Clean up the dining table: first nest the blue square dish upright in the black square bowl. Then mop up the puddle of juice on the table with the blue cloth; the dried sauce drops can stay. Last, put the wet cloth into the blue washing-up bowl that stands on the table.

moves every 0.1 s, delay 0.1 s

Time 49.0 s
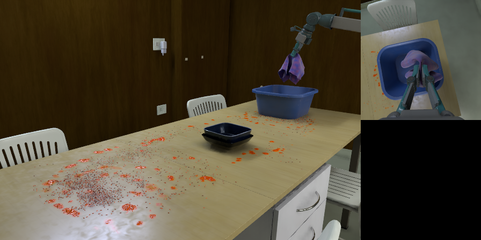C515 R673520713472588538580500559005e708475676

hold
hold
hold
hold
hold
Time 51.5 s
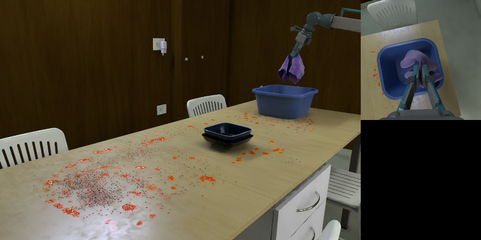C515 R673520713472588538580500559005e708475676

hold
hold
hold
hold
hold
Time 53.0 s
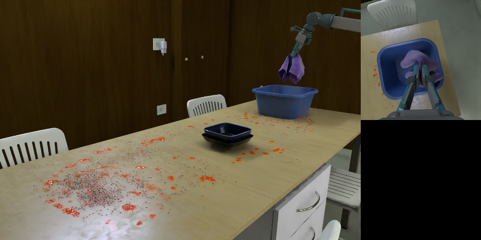C515 R673520713472588538580500559005e708475676

R502524503499500498500
R504542506499501497500
R506556508499501496500
R508564511499502495500
R511567512499501495500
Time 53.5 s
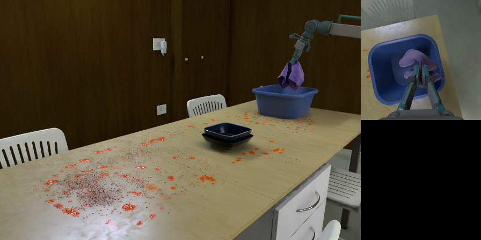C515 R675534715476590537581498559005e708484678

R514561515500501495500
R517553517502501495500
R519546519503500496500
R518544519503500496500
R514544514503500497500
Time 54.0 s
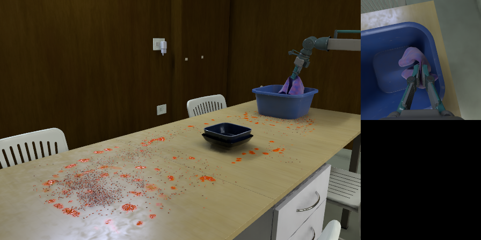C515 R681557721482590539582492557005e709505683

R508545509
R502545502
R497543497501500499500
R495542495
R495539494
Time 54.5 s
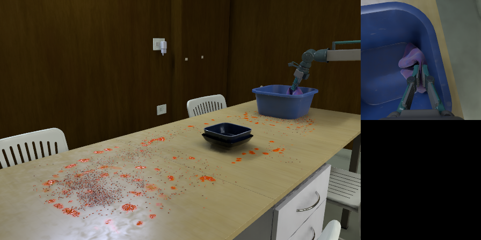C515 R683575724484590541581489557005e711521684

R496538495
R497536496
R497533497
R497528497
R498519498
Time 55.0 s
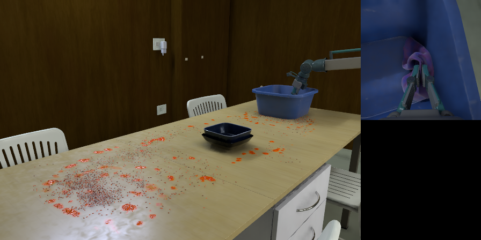C515 R681590722484590541581488557005e709534683

hold
hold
hold
hold
R500500500500500500523
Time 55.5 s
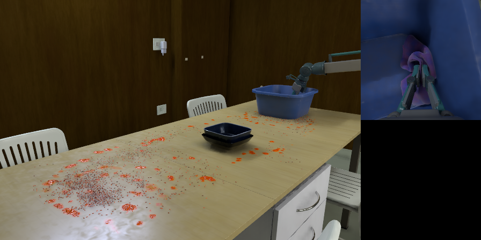C515 R681594722484590541581488557005e709538682

hold
hold
hold
hold
R501500500
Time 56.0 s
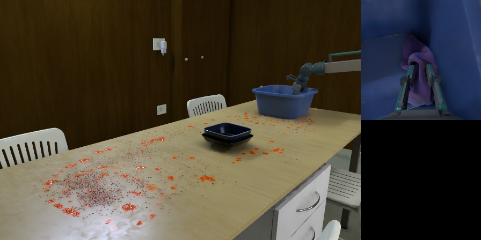C515 R681594721484590541581488557027e709538682

R501495499
R502485497
R503469493
R504453490
R505440487
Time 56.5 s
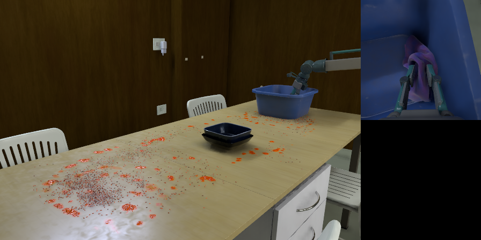C515 R681588720484590541581488557028e709535682

R506434486
R499504501499500500500
hold
R499494497500500501500
hold
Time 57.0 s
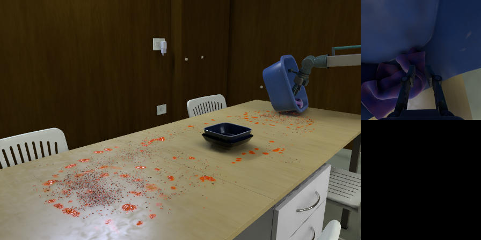C515 R682582719484590541581488557027e710529680

hold
hold
hold
hold
hold
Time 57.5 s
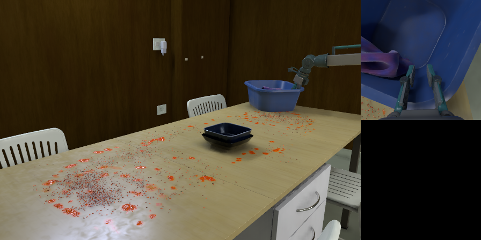C515 R681581719483590541581489557028e710528679

hold
hold
hold
hold
hold
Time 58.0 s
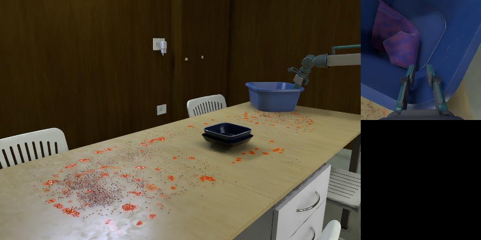C515 R681581718483590541581489557028e710528679

hold
hold
hold
hold
hold
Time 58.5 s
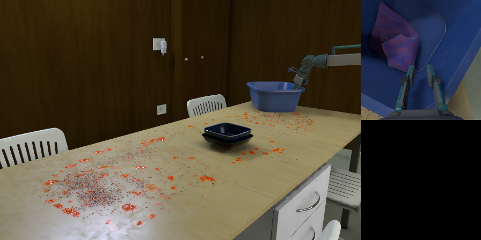C515 R681581718483590541581489557028e710528679

hold
hold
hold
hold
hold
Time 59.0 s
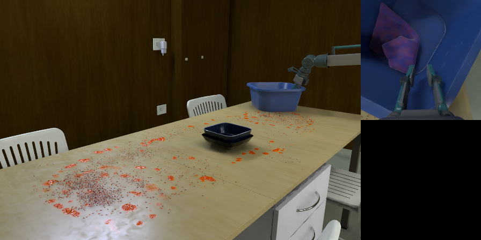C515 R681581718483590541581489557028e710528679

hold
hold
hold
hold
hold
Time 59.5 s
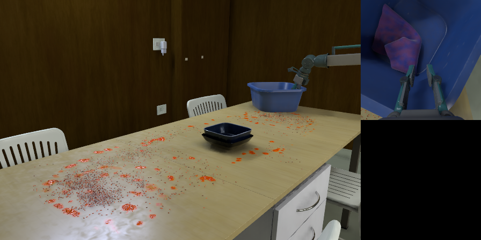C515 R681581718483590541581489557028e710528679

hold
hold
hold
hold
hold
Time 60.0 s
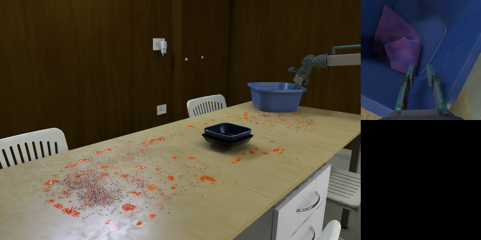C515 R681581718483590541581489557028e710528679

hold
hold
hold
hold
hold
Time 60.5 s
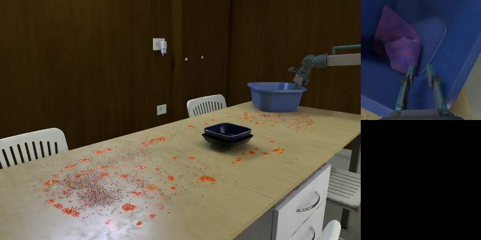C515 R681581718483590541581489557028e710528679

hold
hold
hold
R501489500
R501477500
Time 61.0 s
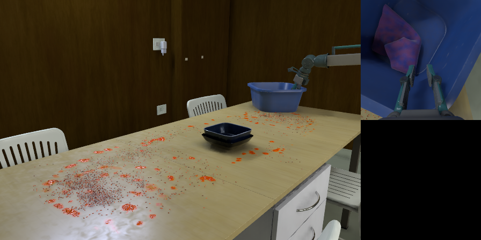C515 R681581718483590541581489557028e710528679

R502462499
R501452498
R499450497500504501500
R495454496499509502528
R490467495499515504500
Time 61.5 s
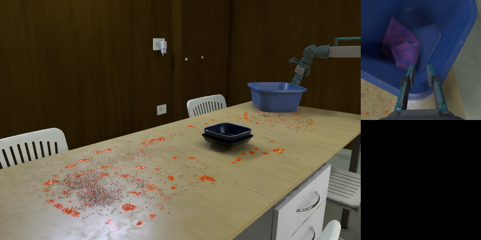C515 R681565718484590541583490555028e710515679

R486480495498520505500
R484492494498523506500
R483497494498524506500
R483499493498524506500
R483499494498524506500
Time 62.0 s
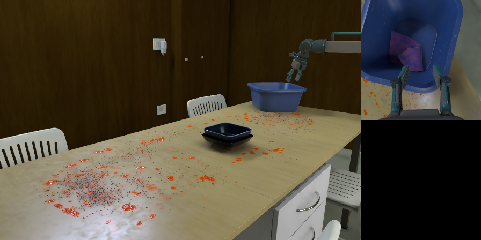C515 R675559715489590543595497530056e703508676

R482499493498524506500
R482500493498524506500
R483500493498523506500
R483500494497523506500
R483500493497523506500
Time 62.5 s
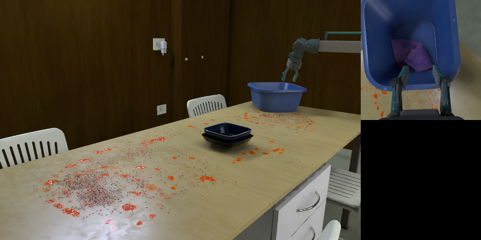C515 R669558713496590543600506497056e692507675

R482500493498524506500
R482500493498524506500
R483500494498524506500
R483500494498524506500
R483500493498524506500
